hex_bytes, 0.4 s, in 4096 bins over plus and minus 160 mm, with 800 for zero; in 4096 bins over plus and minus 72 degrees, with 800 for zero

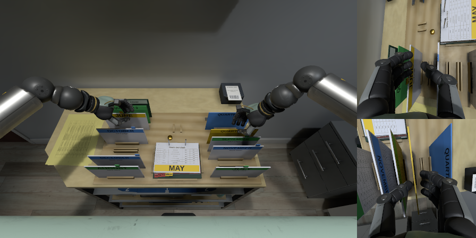R 266 617 389, -29 95 11, 4 -11 99, 16, tips 0 -18 145, 23 16 147, 0 16 147, -23 16 146. L -224 586 433, 54 78 31, -2 38 -92, 17, tips 0 18 145, 23 -16 146, 0 -17 147, -23 -17 147. Base. Head 0 55. Camera 793, 0 82 57, 100 0 0

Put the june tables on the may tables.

804800800800800800DF28008008008008008008008008008008008005246887687016D3739DD6800800800800800800800800800800800800800800800800800
